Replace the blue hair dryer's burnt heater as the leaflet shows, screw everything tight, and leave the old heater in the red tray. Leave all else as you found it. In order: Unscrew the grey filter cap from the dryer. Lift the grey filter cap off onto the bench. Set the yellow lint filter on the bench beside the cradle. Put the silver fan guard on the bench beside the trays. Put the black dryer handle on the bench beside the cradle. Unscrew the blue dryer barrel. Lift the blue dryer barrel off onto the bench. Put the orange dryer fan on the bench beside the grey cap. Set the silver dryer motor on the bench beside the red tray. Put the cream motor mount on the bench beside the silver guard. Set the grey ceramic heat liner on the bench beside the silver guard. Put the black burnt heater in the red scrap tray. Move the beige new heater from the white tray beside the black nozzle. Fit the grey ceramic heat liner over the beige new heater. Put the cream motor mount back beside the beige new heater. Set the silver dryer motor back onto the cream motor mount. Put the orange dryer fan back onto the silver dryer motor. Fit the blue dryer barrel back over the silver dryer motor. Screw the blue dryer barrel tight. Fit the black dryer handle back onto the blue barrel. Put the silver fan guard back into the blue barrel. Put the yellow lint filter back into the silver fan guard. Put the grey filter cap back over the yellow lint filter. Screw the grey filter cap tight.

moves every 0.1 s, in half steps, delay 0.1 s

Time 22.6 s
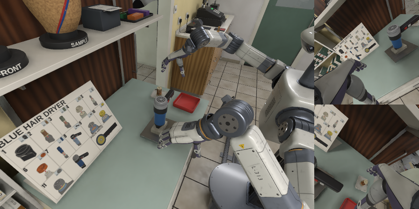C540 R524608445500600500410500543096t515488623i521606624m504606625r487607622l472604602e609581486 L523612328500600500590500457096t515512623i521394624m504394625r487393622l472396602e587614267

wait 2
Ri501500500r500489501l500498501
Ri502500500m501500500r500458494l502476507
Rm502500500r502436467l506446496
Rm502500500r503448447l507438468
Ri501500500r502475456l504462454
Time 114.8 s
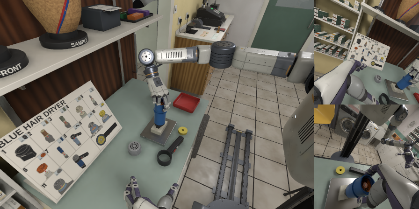C540 R508626398500600500553500415065t515507624i524587625m506587625r490540566l479539559e571570416 L501614298509550586599500490096t515512623i521394624m504394625r487393622l472396602e585636226

R501500502501586502500
R501500502500604500500e586500591
R501500502498618501500
R500498500498622501500e599480582
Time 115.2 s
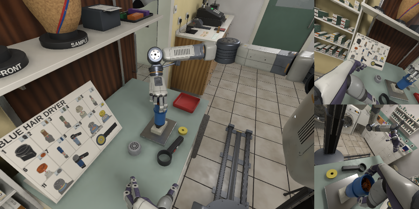C540 R508626398500600501509501400065t515507624i524587625m506587625r490540566l479539559e581570429 L501614298509550586599500490096t515512623i521394624m504394625r487393622l472396602e585637226

R502498499498614501500e584464563
R502498499500602503500e562446542 Le502500499
R499498498500592503500
R500500497500582503500
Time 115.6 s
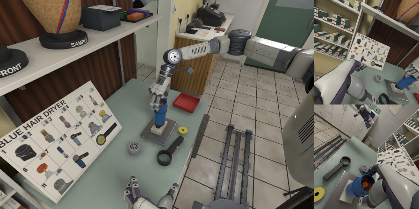C540 R508626398501600501438502421065t515507624i524587625m506587625r490540566l479539559e597563442 L501614298509550586599500490096t515512623i521394624m504394625r487393622l472396602e585636226

R502500499498574501500e510436500
R502500499498568501500
R499500498498570501500e495470493
R499500498498574501500
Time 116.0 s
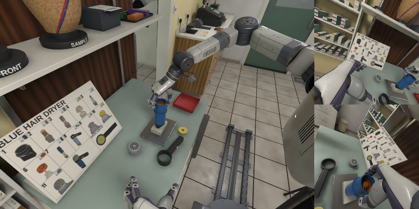C540 R508626398500600501408501462065t515507624i524587625m506587625r490540566l479539559e600551443 L501614298509550586599500490096t515512623i521394624m504394625r487393622l472396602e585636226

R498500501500578500500
R498498501500588500500
R497498500500602500500
R499500498500616503500e434508456
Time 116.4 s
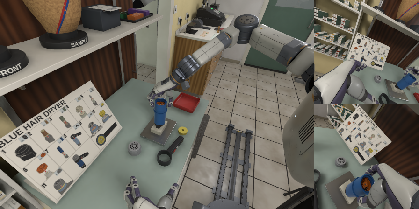C540 R508626398501600501401501511065t515507624i524587625m506587625r490540566l479539559e597551441 L501614298509550586599500490096t515512623i521394624m504394625r487393622l472396602e585636226

R497500500501622502500
R497500500500624500500e416506430
R499500498500624500500
R500500500502624499500
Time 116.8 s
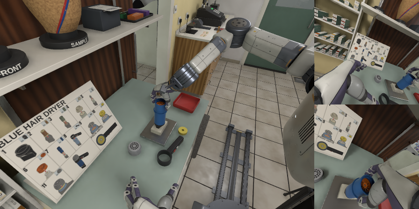C540 R508626398499600500437500578065t515507624i524587625m506587625r490540566l479539559e584553431 L501614298509550586599500490096t515512623i521394624m504394625r487393622l472396602e585636226

R502502499500624497500e430534422
R502502499499626498500
R502502499499626498500e450526425
R502504499499622498500e453510423
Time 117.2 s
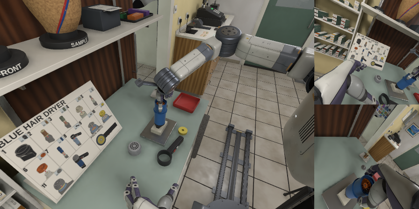C540 R508625398499600500515500599065t515507624i524587625m506587625r490540566l479539559e571558417 L501614298509550586599500490096t515512623i521394624m504394625r487393622l472396602e585636226

R502500499500618500500e461492427
R499496498500606500500e469494436
R500498500500586500500e479504453
R500500500500560500500t500511500i500490500m500489500e485500464
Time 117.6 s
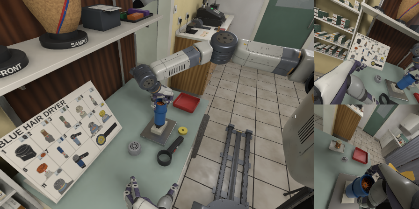C540 R508626398500600500580500560065t515507624i524587625m506587625r490540566l479539559e564559404 L501614298509550586599500490096t515512623i521394624m504394625r487393622l472396602e585636226

R501502502500530500500t500512500i500495500m500495499r500500499
Rt500503500i500498500m500497500r499500500
R500500500500500500500t501507500i500496500m500496499
Rt502526495i499485498m500484497r500501498l500501498
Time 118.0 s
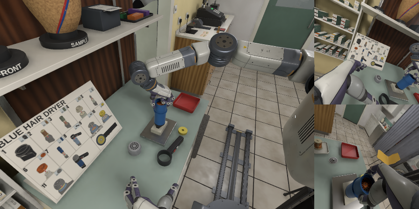C540 R508626398500600500593500536055t515512624i524582626m506582625r490540566l479539559e562559399 L501614298509550586599500490096t515512623i521394624m504394625r487393622l472396602e585636226

Rt504545486i498476495m499476493r500500497l500500497
R501500502500488500500t505550481i498474494m499474491l501500497
R500498500500464500500t505551480i497473493m499473491r500500497l501501498
R500498500500436500500t505547483i497475494m500475492r500500497l501501498
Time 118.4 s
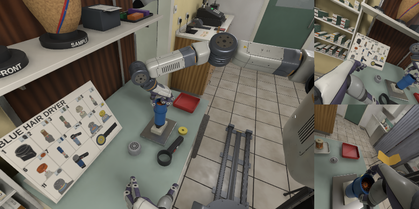C540 R508626398500600500592500540050t515515624i524579625m506579625r490540563l479539556e562559399 L501614298509550586599500490096t515512623i521394624m504394625r487393622l472396602e585636226

R500498500500408500500t503541487i498478496m500478494l500500498
R501500502500388500500t502534491i499482497m500482495r500500497l500500498
R501500502500380500500t500526494i499486498m500487497l500500498
R501500502502378499500t499517497i499490499m501491498r500501497l500501498
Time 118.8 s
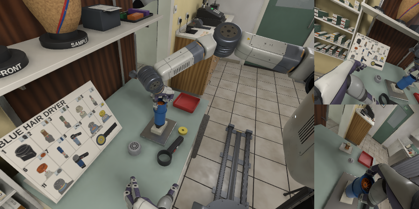C540 R508626398500600500551500586050t516514625i524579625m506579625r490540560l479540554e565552406 L501614298509550586599500490096t515512623i521394624m504394625r487393622l472396602e585636226

R500500500502376499500t499513498i499493499m501493498r500501497l500501498e548476571
R500498500502376499500t499511499i499494500m501494499l500501498
R500498500499376498500t499516498i499492499m500492498r500501499
R500498500500376500500t500525495i499488498m500488497r500502500e573480576
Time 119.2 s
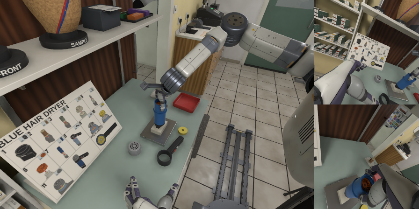C540 R508626398500600501472499596052t516512624i524579626m506579625r490541557l478541551e574546419 L501614298509550586599500490096t515512623i521394624m504394625r487393622l472396602e585636226

R502500499500376500500t502538490i498481497m500482495l500500501
R502500499500378500500t503544486i498478495m500479493r499501500e576492566
R500498500500378500500t503543487m500479494r499501499l500501500
R500500500499388498500t502540488i498480496m500480494e560494543
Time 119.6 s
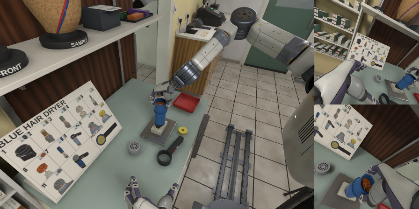C540 R508625398500600501411500545050t515514624i524579625m506579625r490543557l478541552e588543433 L501614298509550586599500490096t515512623i521394624m504394625r487393622l472396602e585636226

R500500500497408500500t502536490i498481496m500482495
R500500500497426500500t501531493i498484498m500484497
R498500501500436500500t500525495i498488498m500488497
R498500501500438500500t500520497i498490499m500490498
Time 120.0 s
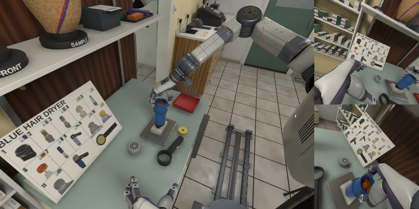C540 R508625398500600500401500487050t515514624i524579625m507579625r490543556l478542551e597543439 L501614298509550586599500490096t515512623i521394624m504394625r487393622l472396602e585636226

R498500501500438500500t500516498i498491499m500491498e515556521
R498500501500436500500t500516498i499492499e515584524
R501500502500436500500t500520497i499490499m500490498e507592517
R501500502500430500500t501530494i499486498m500486497
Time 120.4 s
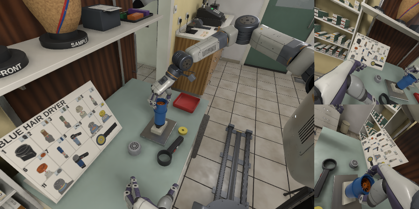C540 R508625398500600501414500449051t515513624i524579625m506579625r490543556l478542551e599551442 L501614298509550586599500490096t515512623i521394624m504394625r487393622l472396602e585636226

R500500500500418500500t502539490i498481497m499481495
R500500500500408500500t502539489i498480496
R500500500500394500500t502537490i498481497m500481495
R500500500502386499500t502535491i498482497m501482495e412524435
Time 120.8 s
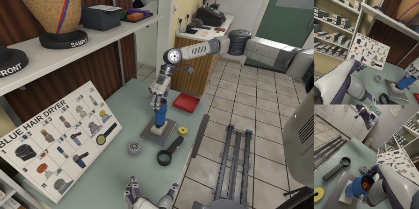C540 R508625398500600500453500412050t515514624i524579625m505579625r490543556l478542551e596565441 L501614298509550586599500490096t515512623i521394624m504394625r487393622l472396602e585636226

R499500498502380499500t501532492i498483497m501484496
R500500497502382499500t501528494i498485498m500486497
R502500499500400500500t500524495i498488498m500488497
R503498500502422499500t500519497i499490499m500490498
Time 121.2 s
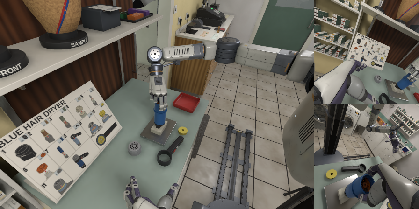C540 R508625398500600500527500404050t515514625i524579626m506579626r490543556l478542551e579569427 L501614298509550586599500490096t515512623i521394624m504394625r487393622l472396602e585636226

R501498502502452499500t500508499i500496499m500496499
R501498502503478500500t500499500i500501500m500501500
R501500502503494500500t500498500i500503500m500503500e494490495
Rt500496500i500505500m500505500
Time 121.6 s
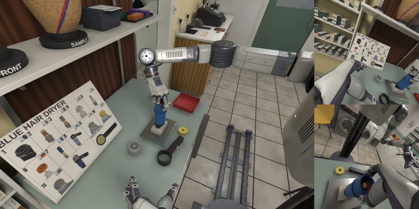C540 R508625398500600500553500415054t516511624i524580625m506580626r490543556l478542551e571569417 L501614298509550586599500490096t515512623i521394624m504394625r487393622l472396602e585636226

Rt500492500i500509500m500509500r500498503l501498502
R500500500t500494500i500505500m500506500r500499503l500499503
Rt499498500m500502500r500498506l501498505
Ri500499500l500499503
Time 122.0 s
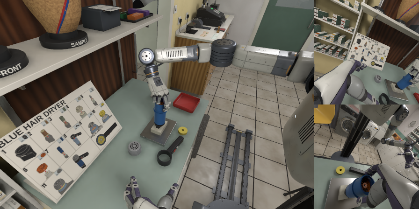C540 R508625398500600500554500416068t516505625i524588626m506588626r490542559l478541553e571568417 L501614298509550586599500490096t515512623i521394624m504394625r487393622l472396602e585636226

Rt500502500r500500504
Rr500500502l500500502
Rt500501500r500500502
Rr500500502
Rr500500502l501500502
R500500500500508500500r500499501
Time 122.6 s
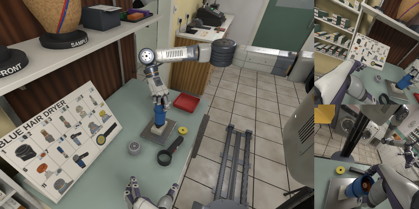C540 R508625398500600500554501416065t515507624i524587626m506587626r490541564l478540558e571568417 L501614298509550586599500490096t515512623i521394624m504394625r487393622l472396602e585636226

R500500500500532500500r500499501
R498500501500562500500l500499501
R500502503500590500500e570504582
R501500502498610501500
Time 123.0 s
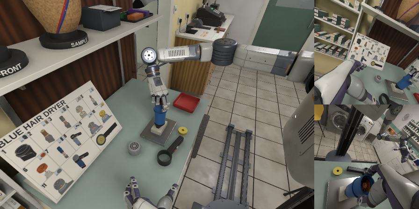C540 R508625398500600501537501407065t515507624i524587626m506587626r490540566l479539559e575569422 L501614298509550586599500490096t515512623i521394624m504394625r487393622l472396602e585636226

R503498500498620501500e602486592
R502498499498620501500
R499498498498612501500e576454556
R499500498500600503500e554440535
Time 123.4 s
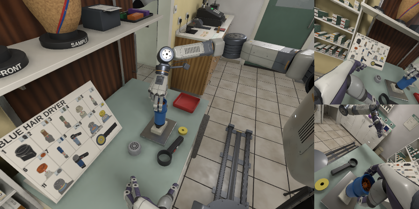C540 R508625398501600501463501407065t515507624i524587626m506587626r490540566l478539560e592567438 L501614298509550586599500490096t515512623i521394624m504394625r487393622l472396602e585636226

R499498498500590503500
R502500499498578501500e518428505
R500498500498570501500
R500500500500568500500e499448491
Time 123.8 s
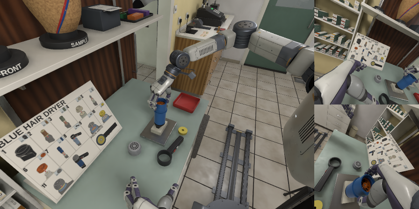C540 R508625398500600500417501445065t515507624i524587626m506587626r490540566l478539560e600555443 L501614298509550586599500490096t515512623i521394624m504394625r487393622l472396602e585636226

R500498497500568500500e495478493
R500500500500572500500
R498498501500574500500
R497500500500584500500
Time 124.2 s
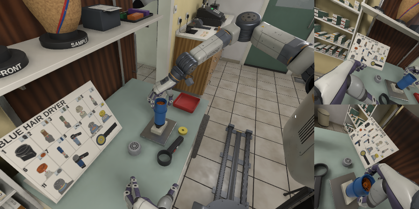C540 R508625398501600500401501487065t515507624i524587626m506587626r490540566l478539560e599548442 L501614298509550586599500490096t515512623i521394624m504394625r487393622l472396602e585636226

R497500500500598500500
R497500500501610502500e437502456
R497500500501618502500
R499500498500624500500e419502430
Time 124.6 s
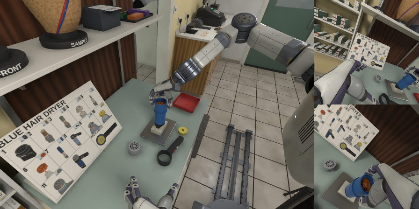C540 R508625398500600500411501546065t515507624i524587626m506587626r490540566l478539560e591549437 L501614298509550586599500490096t515512623i521394624m504394625r487393622l472396602e585636226

R500502500500628500500
R500500500502626499500
R502502499500626497500e430532422
R502502499499626498500
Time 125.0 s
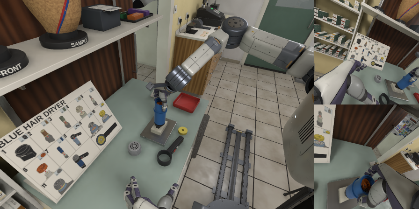C540 R508625398499600500473500596065t515507624i524587626m506587626r490540566l478539560e577551424 L501614298509550586599500490096t515512623i521394624m504394625r487393622l472396602e585636226

R502502499499626498500
R502504499499622498500e457534432
R502502499500618497500e463518431
R500500500502604499500e471504438
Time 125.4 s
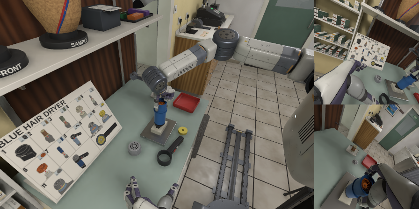C540 R508625398500600500553500585065t515507624i524587626m506587626r490540566l478539560e567558410 L501614298509550586599500490096t515512623i521394624m504394625r487393622l472396602e585636226

R500500500500586500500e479504453
R498498501498558501500t500510500i500490500m500489500
R500500500500530500500i499495500m500495499r500500499l501500499e496500483
R501500502500510500500t500502500i500498500r501500500l501500500
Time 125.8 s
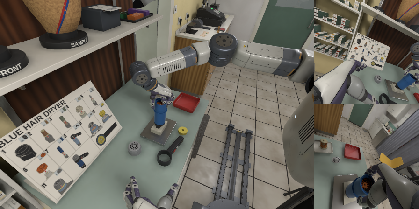C540 R508625398500600500591500541062t515508625i524585626m506585626r490540566l478539560e562559401 L501614298509550586599500490096t515512623i521394624m504394625r487393622l472396602e585636226

Rt501505500i499497500m500496499
R500500500t502525496i499486498m500485497r500500498l500501498
Rt504544487i498476496m499477494r500500497l501500497
R500500500500488500500t505551481i498474494m499474492l501500497
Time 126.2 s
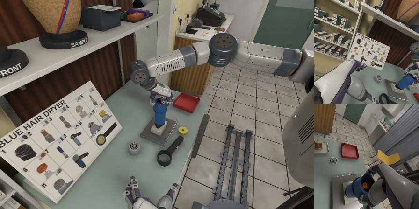C540 R508625398500600500593500536052t515513625i524580626m506580625r491540566l479539559e562559400 L501614298509550586599500490096t515512623i521394624m504394625r487393622l472396602e585636226

R500500500500466500500t505551480i498473493m499473491r500500497l501500497
R500500500500436500500t504549482m500474492r500500497
R500500500500408500500t503544485i497476495m501477493l500500498e519456533
R501500502500388500500t502536490i497480497m501481495r499500497l500500498
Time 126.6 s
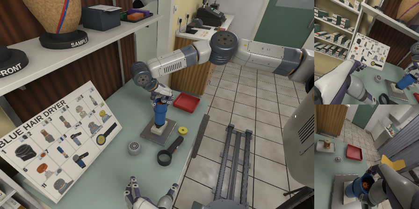C540 R508625398500600500584500554049t516515625i525579625m505579625r491540562l479539555e563557402 L501614298509550586599500490096t515512623i521394624m504394625r487393622l472396602e585636226

R501500502500378500500t500528493i498485497m501485496l500500498e536438551
R500500500500376500500t499520496i498489498m501489498r500501497l500501498
R500500500500376500500t499514498i499493499m501492499l500501498e550470570
R500500500500376500500t499511499i499495500m501494500r500501498
